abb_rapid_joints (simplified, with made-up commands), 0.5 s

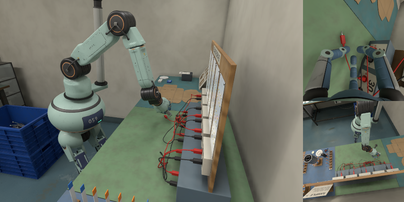R joints -16 42 116 -86 -40 79, 402 297 64, 4 71 -71, 88 31 37, 21, tips 0 -19 147, 16 9 146, -16 10 146. Torso joints 283. Base. Camera 860 -543 556, -52 75 -40, 82 57 -1
MoveAbsJ [-15.8,41.8,116.4,-86.4,-40.1,79.4], v10, fine, tool0;
g_MoveTo 21.3;
Set_thumb [0.0,-18.7,146.7];
Set_index [15.8,9.3,146.3];
Set_middle [-16.3,9.5,146.5];
Set_torso [283.1];
Set_base [0.0,0.0,0.0];

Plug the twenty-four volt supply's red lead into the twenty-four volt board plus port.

MoveAbsJ [-14.3,48.2,101.8,-115.4,-49.7,89.8], v300, fine, tool0;
g_MoveTo 21.2;
Set_thumb [0.0,-18.3,146.6];
Set_index [16.1,9.4,146.5];
Set_middle [-16.1,8.9,146.7];
